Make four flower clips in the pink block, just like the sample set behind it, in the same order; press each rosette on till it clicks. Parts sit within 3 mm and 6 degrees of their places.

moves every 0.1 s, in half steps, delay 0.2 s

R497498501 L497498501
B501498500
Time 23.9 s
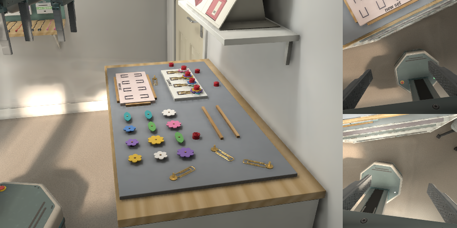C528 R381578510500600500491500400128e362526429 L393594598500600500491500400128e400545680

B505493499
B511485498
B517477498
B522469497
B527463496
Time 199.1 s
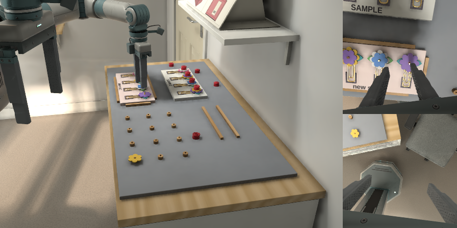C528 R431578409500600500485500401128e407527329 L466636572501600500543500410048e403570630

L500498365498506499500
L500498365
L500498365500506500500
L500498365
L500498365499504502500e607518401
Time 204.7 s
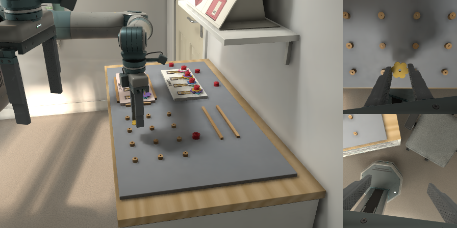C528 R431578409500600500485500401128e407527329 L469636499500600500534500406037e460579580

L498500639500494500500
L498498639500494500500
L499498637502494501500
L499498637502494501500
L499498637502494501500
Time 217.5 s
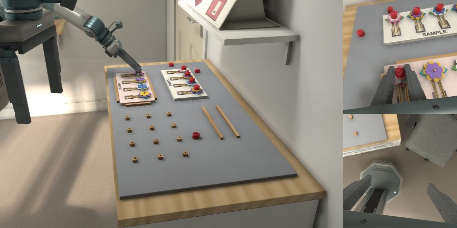C528 R431578409500600500485500401128e407527329 L460640627566574513519500402024e341551632

L496532498
L496532498497500507500
L496532500
hold
L496532500
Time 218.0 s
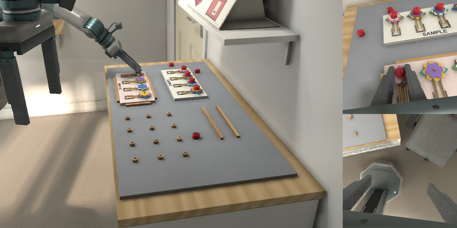C528 R431578408500600500485500401128e407527329 L460641627566574514519501402024e341552632

L496530500
L496522500497500505500
L496514500498500504500
L497506501499500502500
L498502499
L498500499500500500500
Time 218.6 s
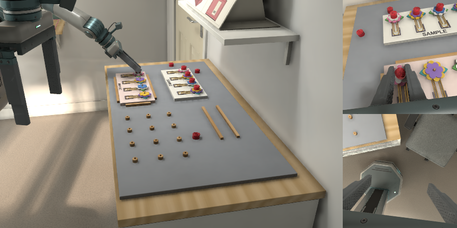C528 R431578408500600500485500401128e407527329 L460641627566574513519500402024e341552632

hold
hold
hold
L498500499499500502511
hold
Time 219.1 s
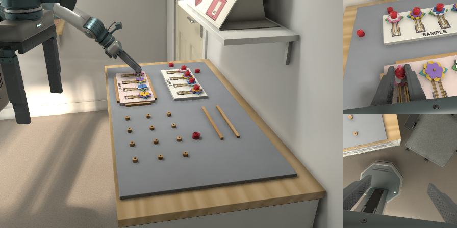C528 R431578409500600500485500401128e407527329 L460641627566574513519500402024e341552632

L498500499500500500500
hold
hold
hold
hold
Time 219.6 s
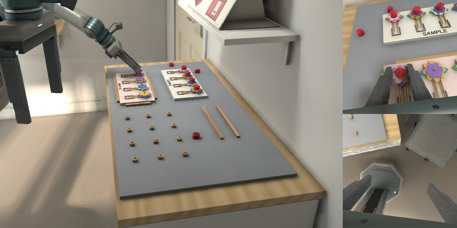C528 R431578409500600500485500401128e407527329 L460641627566574513519500402035e341551632

L498474499
L503454504499500502500
L519442525499500511500e530448497
L538448545497500521500
L562464565495500529500
L577482579493500534500e617502516
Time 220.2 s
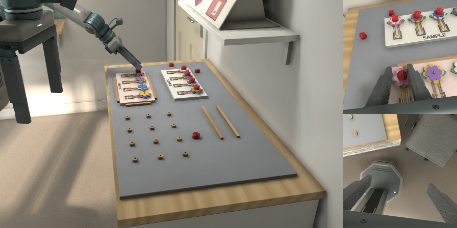C528 R431578409500600500485500401128e407527329 L460636629565575513519500402035e342547631

L586496585493500539500
L585500587492500540504
L582500584493500539500
L577500581493500537500
L570508576494500535500
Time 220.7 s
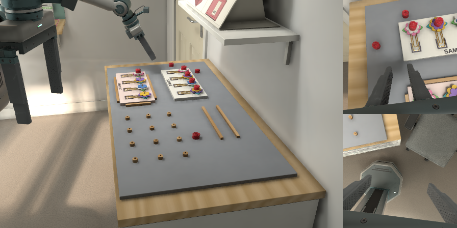C528 R431578409500600500485500401128e407527329 L476632646544589509519501402036e365548634

L560522569494498531500
L553536561495498529500
L538546545499498521500
L525552527501498516500
L511538514
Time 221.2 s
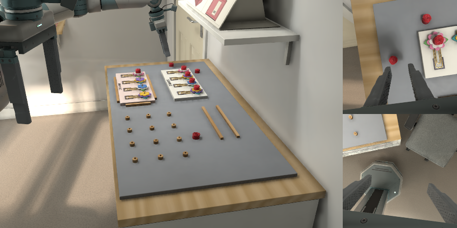C528 R431578409500600500485500401128e407527329 L491635662521598502519499402039e397571631

L503520508
L498504504
hold
hold
hold
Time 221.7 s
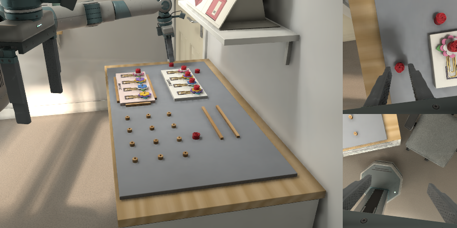C528 R431578409500600500485500401128e407527329 L495643666514599502519500402039e409578627

hold
L498510499
L500522500
L501530498
L501528498
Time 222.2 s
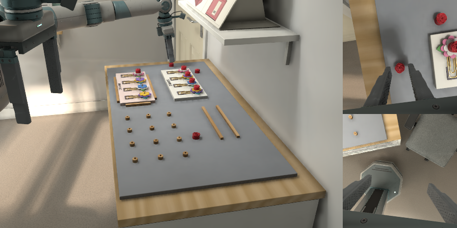C528 R431578409500600500485500401128e407527329 L495643666514599503519500402039e409578627

L499518497
hold
hold
hold
hold
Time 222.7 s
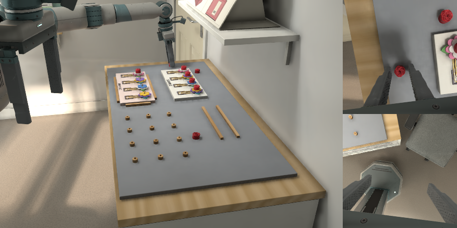C528 R431578409500600500485500401128e407527329 L496649666514599503519500402039e410580626

L498496499500500500470
hold
hold
hold
hold
hold
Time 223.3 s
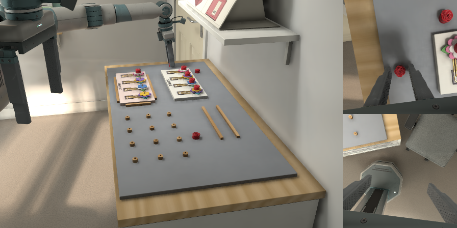C528 R431578409500600500485500401128e407527329 L496648666514599503519500402030e410580626

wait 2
L497476496
L495452493
L483432472
L468428447
L450444419
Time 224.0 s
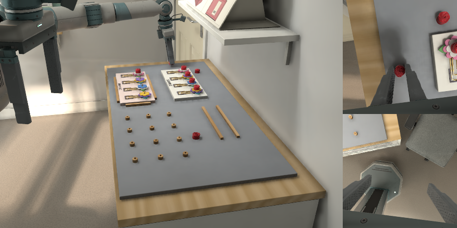C528 R431578409500600500485500401128e407527329 L495644666514599503519500402024e409579626

L437466399
L432484388
L429494380
L429498380
L429500380e442454510
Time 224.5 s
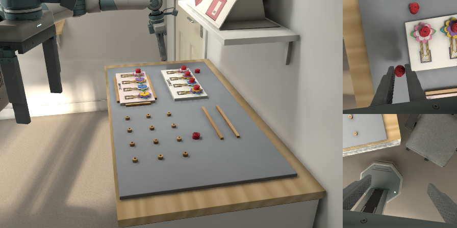C528 R431578409500600500485500401128e407527329 L485636648514599505520502402024e393568633

L428500381
L428500381
L431502385
L435506391
L446512410
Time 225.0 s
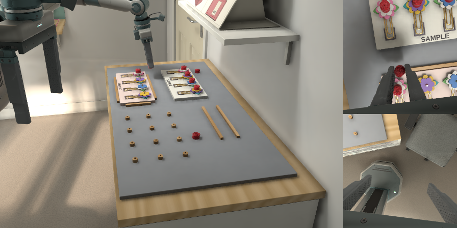C528 R431578409500600500485500401128e407527329 L471636623514599504520501402024e379557635

L459516432
L475514459
hold
hold
hold
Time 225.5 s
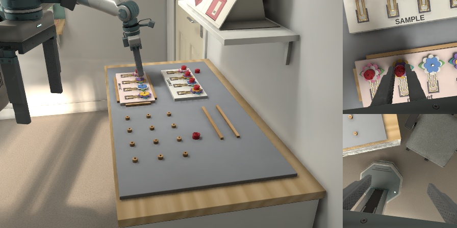C528 R431578409500600500485500401128e407527329 L462638608514599503519501402024e375553635

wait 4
L498500499
L499500497
L499504497
L499506497
L496510498
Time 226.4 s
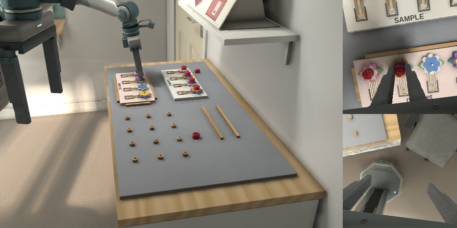C528 R431578409500600500485500401128e407527329 L462639608514599503519500402024e375553635

L496512498
hold
L499504497
hold
hold
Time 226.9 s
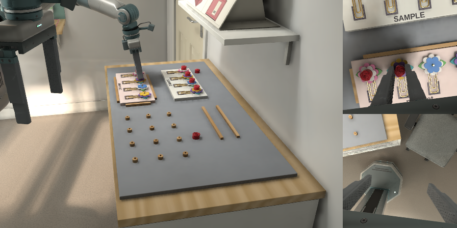C528 R431578409500600500485500401128e407527329 L462641608514599503519500402024e375554635

hold
L498506499
L498514499
L498520499
L498526499499500502500
L498530499
hold
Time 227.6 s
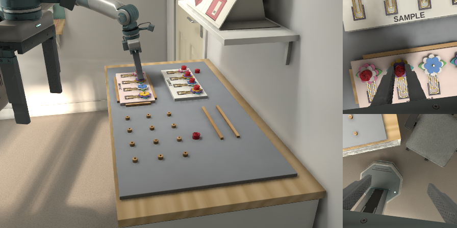C528 R431578409500600500485500401128e407527329 L462642608514599503520500402024e376554635

L496530498
hold
hold
L496528498
L496520498
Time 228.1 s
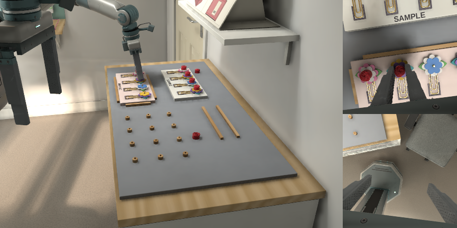C528 R431578408500600500485500401128e407527329 L462642608514599503520501402024e376554635

L496512498
L496506498
L496502498
hold
hold
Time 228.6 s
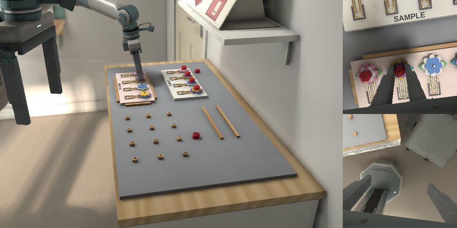C528 R431578409500600500485500401128e407527329 L462642608514599503520500402024e376554635

hold
L498498499500500500500
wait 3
L498498499500500500511
hold
hold
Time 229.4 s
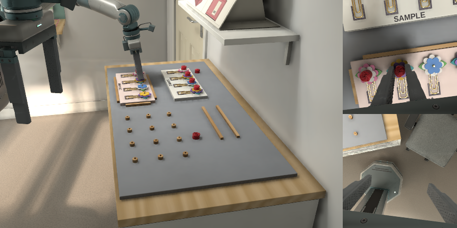C528 R431578409500600500485500401128e407527329 L462642608513599503520500402026e376554635

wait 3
L498476499501502498500
L507456503501504498500
L538448523501510494500
L573458542501518489500
L602474560501524485500
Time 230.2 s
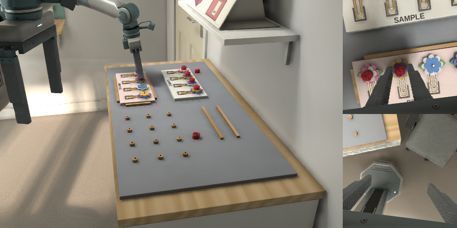C528 R431578409500600500485500401128e407527329 L463639608514599503519500402035e375553635

L615488566501528483500
L620492569502530481500
L620494569502530481504
L622494569501528480500
L622496569501528480500
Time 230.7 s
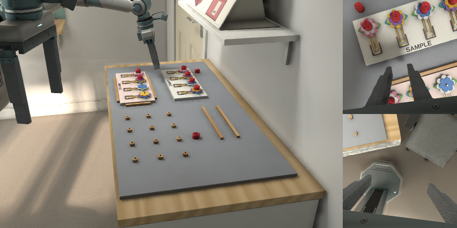C528 R431578409500600500485500401128e407527329 L482634620523597499502499400035e383560634

L622496569499528479500
L620500569499530479500
L617510567499528479500
L607524560500526482500
L579540544500518487500
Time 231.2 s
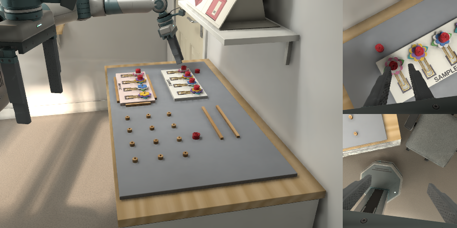C528 R431578409500600500485500401128e407527329 L508633635535593491480498402039e400573630

L550546526502512492500
L523534513
hold
hold
hold
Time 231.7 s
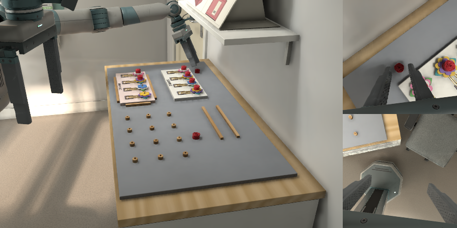C528 R431578409500600500485500401128e407527329 L524641644541590485467499406039e417583622

hold
hold
L502512496
L505524494
L508532493
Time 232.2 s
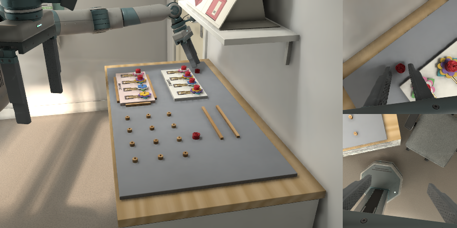C528 R431578409500600500485500401128e407527329 L525642644541590486467500406039e418583622

L508530493
L505518494
hold
hold
hold
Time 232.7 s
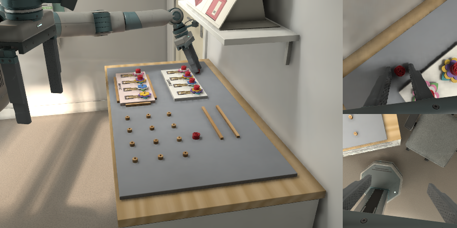C528 R431578409500600500485500401128e407527329 L526648643541590486467500406039e420586620

hold
L498498499499500497470
hold
hold
L496496498500500500500
hold
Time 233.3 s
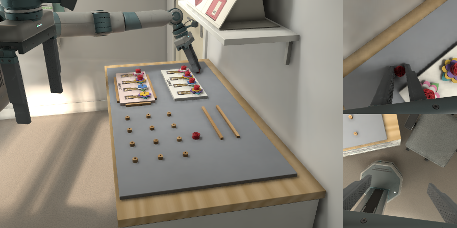C528 R431578409500600500485500401128e407527329 L526648643542590485467500406024e419586620

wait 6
L498472499
L495446496e502476505
L480420482e476462522
L458410462
L431430440
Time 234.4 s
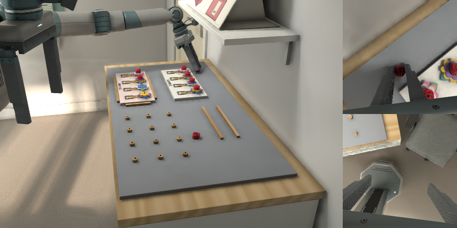C528 R431578409500600500485500401128e407527329 L527645643542590485467500405024e419585620

L411460422
L399486410
L394500403
L392506402
L392510402
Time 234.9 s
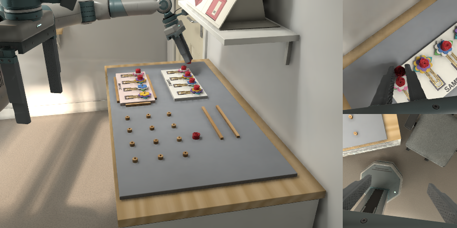C528 R431578409500600500485500401128e407527329 L514633632542590487468501405024e400574630

L392510402
L392510402
L391508403
L393508404e443446499
L395510405
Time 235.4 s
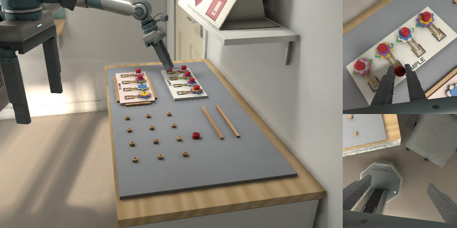C528 R431578409500600500485500401128e407527329 L492635612542590487468501405024e381557635

L399510410
L415510424
L434510439
L460508463
hold
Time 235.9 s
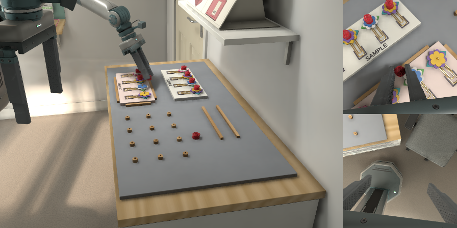C528 R431578409500600500485500401128e407527329 L471637593542590486468501405024e370546634

L492500494
hold
hold
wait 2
L498498499
hold
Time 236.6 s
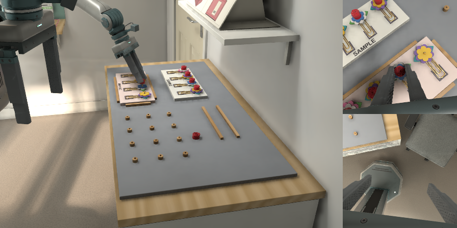C528 R431578409500600500485500401128e407527329 L466638588542590485467500406024e368544634

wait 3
L498498499
hold
hold
L499500497
L499502497
L499504497
L498506499
L498508499
L498510499
L498510499
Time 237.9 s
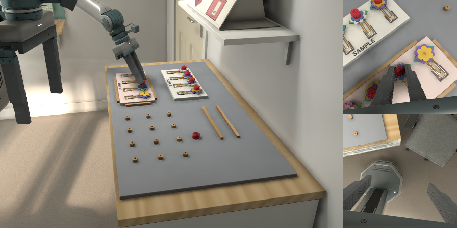C528 R431578409500600500485500401128e407527329 L466639588542590485467500406024e369545634

hold
hold
L498498499
hold
hold
hold
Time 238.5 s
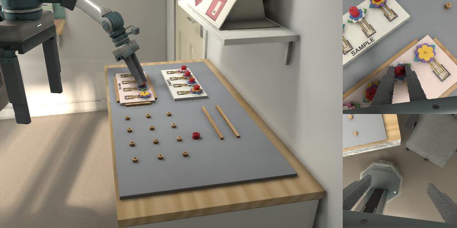C528 R431578409500600500485500401128e407527329 L467641588542590485467500406024e369546634

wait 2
L498506499
L496514498502500501500
L496522498501500503500
L496526498
L496530498500500504500
L496532498
hold
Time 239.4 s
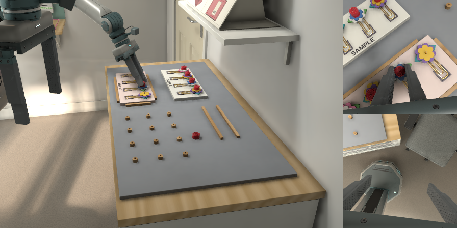C528 R431578408500600500485500401128e407527329 L467641588542589486467501406024e370546634

hold
hold
hold
L496520498
L496510498500500504500
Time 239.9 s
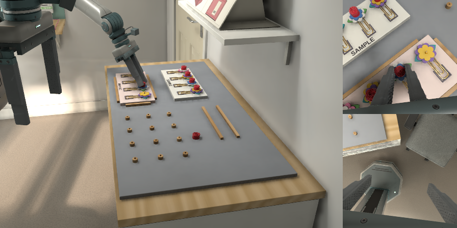C528 R431578408500600500485500401128e407527329 L467642588543589486467501405024e370546634

L496504498499500502500
L496500498
hold
hold
L496500498
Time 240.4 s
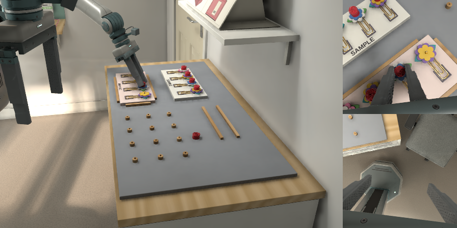C528 R431578409500600500485500401128e407527329 L467642588542590486467500405024e370546634

hold
hold
L496500498500500500511
hold
hold
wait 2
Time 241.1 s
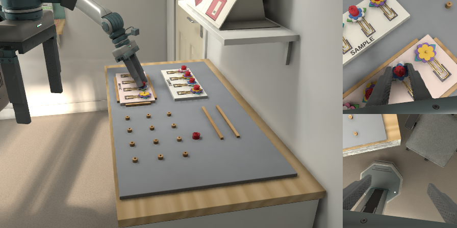C528 R431578409500600500485500401128e407527329 L466642588542590486467500405035e370546634

hold
L498474499
L490454497
L460444492
L431452478500500500500
L429470448501498503500
L455486418501494507500
L503496397502492510500
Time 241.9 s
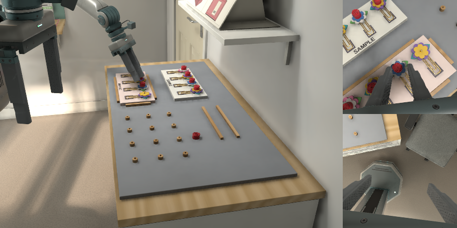C528 R431578409500600500485500401128e407527329 L462635587542590486468500405035e364540632

L543500392504492511504
L566500394502492510500
L572500397502492510500
L572498397502490510500
L572498395503490508500e680670435
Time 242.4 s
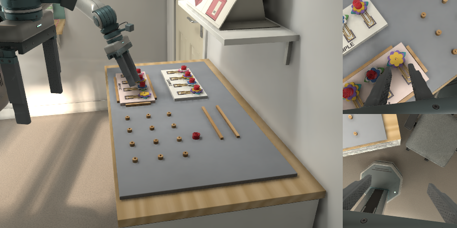C528 R431578409500600500485500401128e407527329 L462633568537592489472500404039e379554634

L573498393505490509500e682644412
L576498392505492509500
L575498390504492511500
L574498391504492511500
L574498391502492510500e632538381
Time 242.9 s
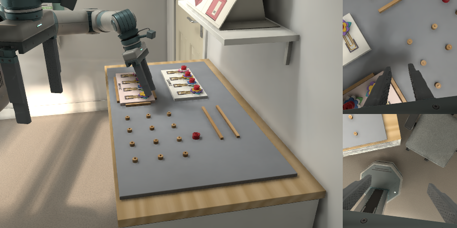C528 R431578409500600500485500401128e407527329 L478633546531595493479500402039e415587622

L574498391502492510500e621506387
L574498391503492508500e609482393
L573498393503490508500e601476391
L573498393502490510500e591476388
L573502393500490509500e582470389
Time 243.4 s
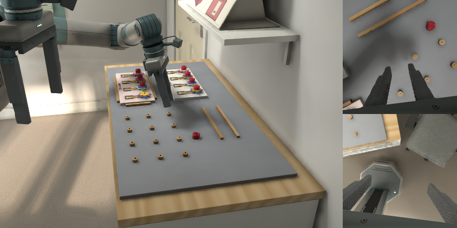C528 R431578409500600500485500401128e407527329 L495634523523597496485500401039e444594598

L572512397500492509500e571478390
L567526406501492507500
L550540428500494504500
L532546456
L514536480
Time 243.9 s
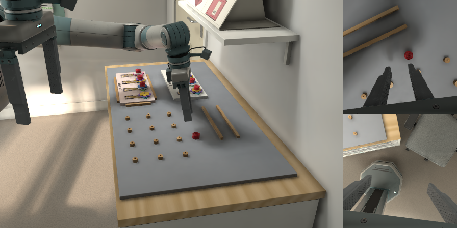C528 R431578409500600500485500401128e407527329 L511636501515599499492500400039e461589575

L504520495498500499500
L498506499
hold
hold
hold
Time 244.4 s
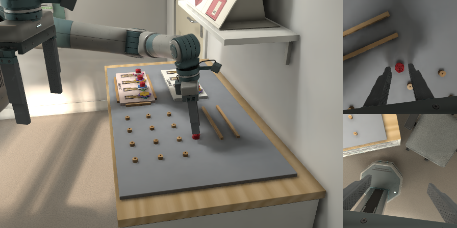C528 R431578409500600500485500401128e407527329 L515642496514599499493500400039e463592568

hold
hold
L498498504
hold
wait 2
L499512502
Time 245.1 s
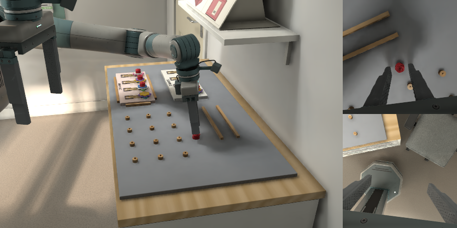C528 R431578409500600500485500401128e407527329 L515642496514599499493500400039e463592568

L499526502
L499534502
L501530503
L499520502
hold
hold
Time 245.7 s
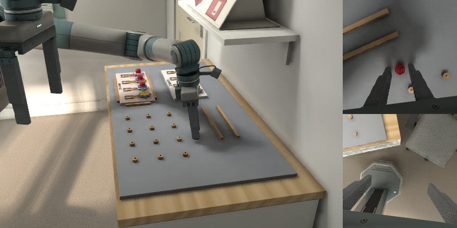C528 R431578409500600500485500401128e407527329 L515647496514599499493500400039e462595568

hold
L500498500500500500470
hold
hold
L497498501
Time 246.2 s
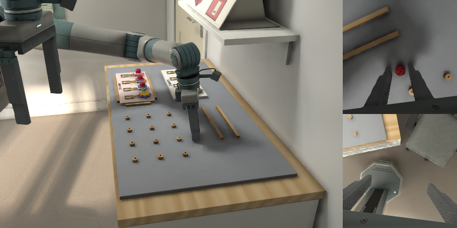C528 R431578409500600500485500401128e407527329 L516649496514599499493500400024e462595568

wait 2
L497474501
L495448506
L480428533
L459426562
L441446591
